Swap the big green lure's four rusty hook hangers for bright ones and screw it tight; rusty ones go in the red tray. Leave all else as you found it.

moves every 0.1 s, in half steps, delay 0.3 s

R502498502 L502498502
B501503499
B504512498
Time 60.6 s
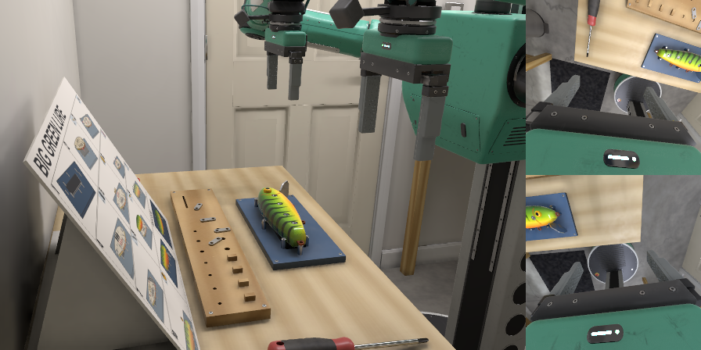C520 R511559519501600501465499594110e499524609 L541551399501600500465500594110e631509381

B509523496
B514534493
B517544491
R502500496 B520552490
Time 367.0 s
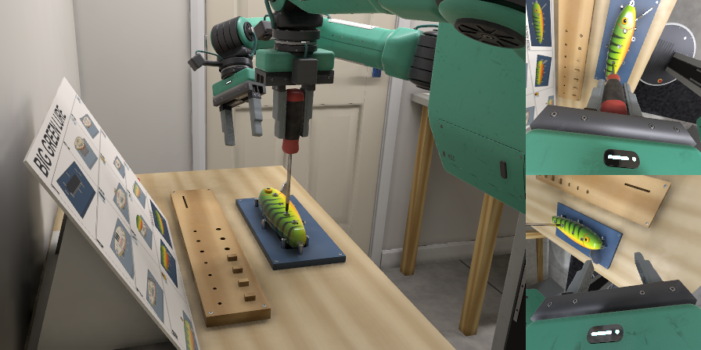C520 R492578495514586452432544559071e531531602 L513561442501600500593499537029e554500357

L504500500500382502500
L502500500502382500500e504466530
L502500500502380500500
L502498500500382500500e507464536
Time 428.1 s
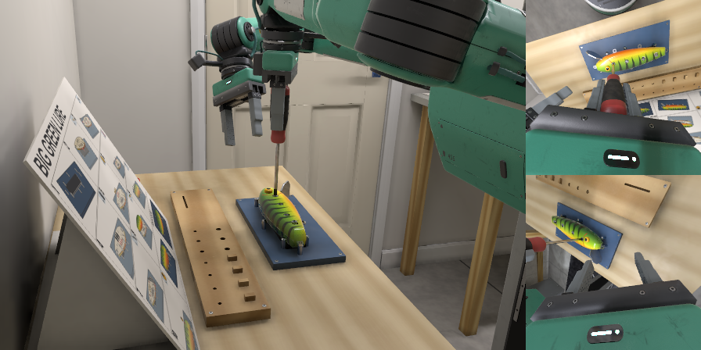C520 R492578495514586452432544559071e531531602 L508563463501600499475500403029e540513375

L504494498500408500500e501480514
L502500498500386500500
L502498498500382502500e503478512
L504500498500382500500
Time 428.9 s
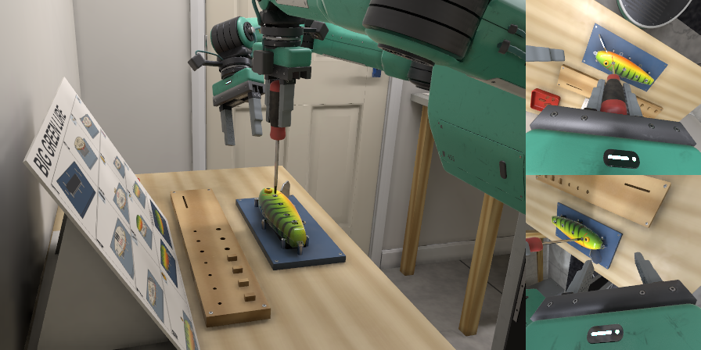C520 R492578495514586452432544559071e531531602 L508562463501600500562499421029e542508375

L504498500500382500500e506470522
L504500500500382500500
L504498500500382500500e506470524
L504500498500382500500
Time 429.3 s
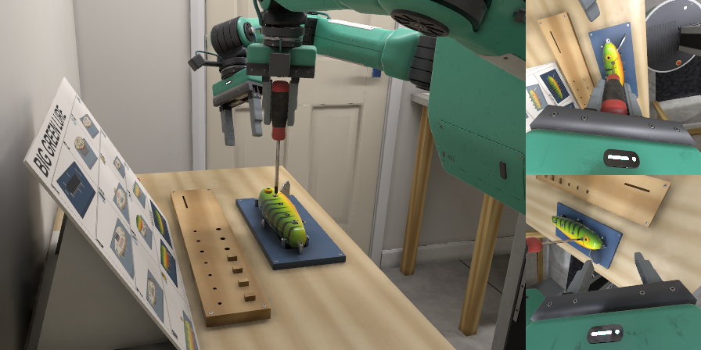C520 R492578495514586452432544559071e531531602 L509562463501600500600499499029e544501376

L504498498500382500500e508468527
L504498500500382500500
L502498502500382502500e511466533
L502500500500382500500
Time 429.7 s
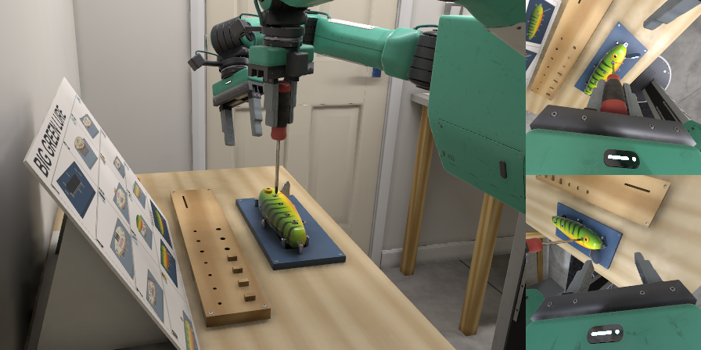C520 R492578495514586452432544559071e531531602 L509562463501600500572500570029e548492378

L504498500500382500500e513466537
L502498498500382500500
L502498500500382502500e516464545
L502500500500382502500
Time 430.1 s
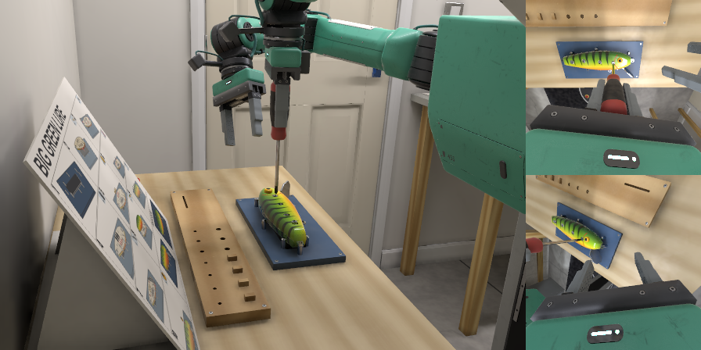C520 R492578495514586452432544559071e531531602 L509562463501600500491501600029e552483382

L502498498500388500500e516470549
L502500498500430500500
hold
L504500498
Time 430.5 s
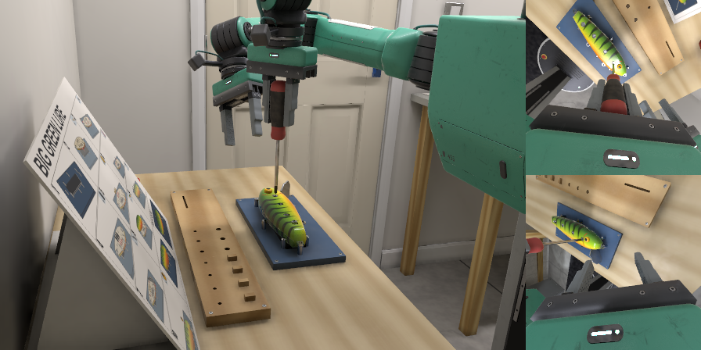C520 R492578495514586452432544559071e531531602 L508562464501600499417501556029e558474389

L504498498500500500500
L504498498
L504500498
L504504498
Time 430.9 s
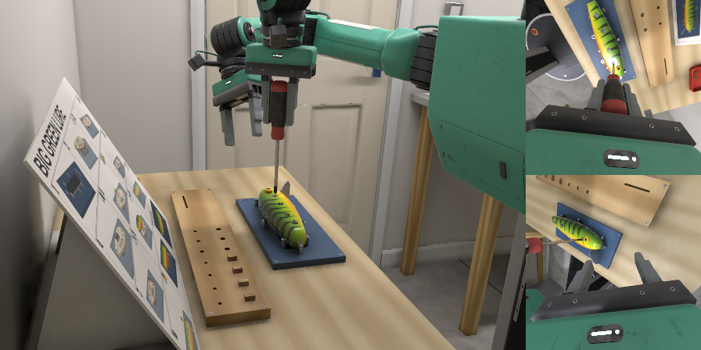C520 R492578495514586452432544559071e531531601 L508562464501600499404501528029e560470392

L502508496
L502510498
L504508498500508500500
L504504498500548500500
L504504498502594500500e462548477
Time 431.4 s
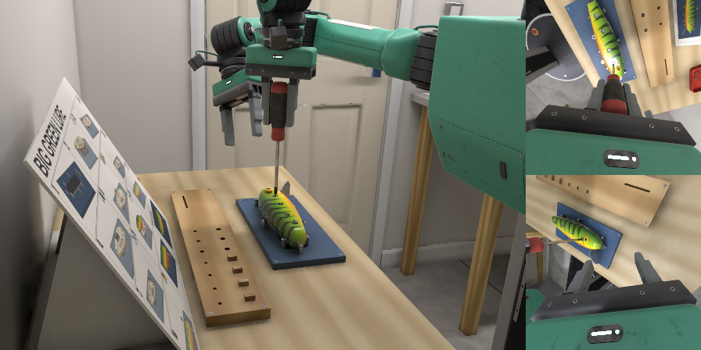C520 R492578495514586452432544559071e531531601 L508562463501600499404501527029e560471392

L504504498502616500500
L504504498502620500500e460558475
L504504498500620498500
L504504498500620498500e463558485
